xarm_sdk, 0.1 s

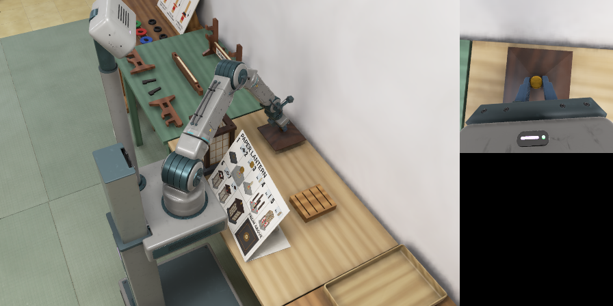R 663 284 87, 44 8 -90, 17 -99 -1, 25. Base. Camera -248 -878 1498, 32 59 -74, 89 -46 2
arm.set_servo_cartesian([663.5, 284.3, 86.5, -179.6, -26.3, 9.7])
arm.set_gripper_position(192)
base.move(0.0, 0.0, 0.0)

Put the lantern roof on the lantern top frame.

arm.set_servo_cartesian([662.6, 284.7, 89.4, -179.6, -26.4, 9.6])
arm.set_gripper_position(0)
base.move(0.1, 0.1, 0.0)
